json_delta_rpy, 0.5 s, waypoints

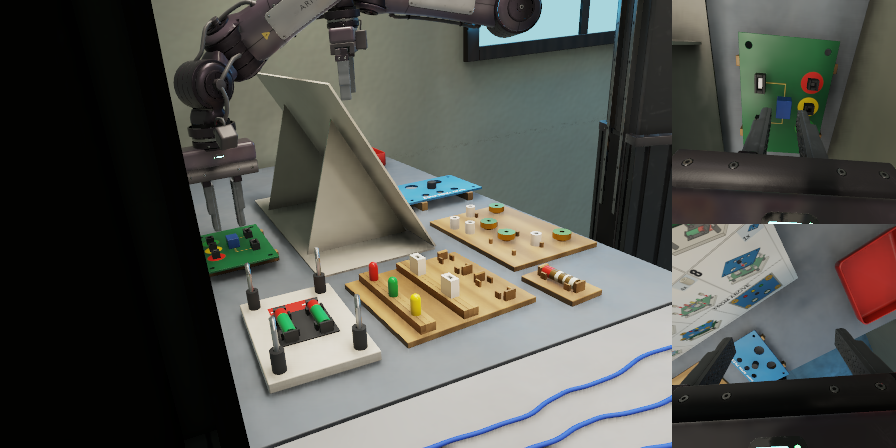R 429 -112 212, 0 0 -100, 0 -100 0, 110. L 604 226 64, 0 0 -100, 89 46 0, 27. Base. Camera 334 938 322, 13 -93 -36, -99 -10 -9

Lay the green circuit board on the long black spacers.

{"right": {"position": {"x": 0.2, "y": -0.1, "z": -0.1}}, "left": {"position": {"x": 0.8, "y": -0.4, "z": -13.1}, "rotation": {"roll": 0.0, "pitch": 0.1, "yaw": -0.1}}, "base": {"forward": 0.0, "left": -0.1, "turn_left": 0.0}}
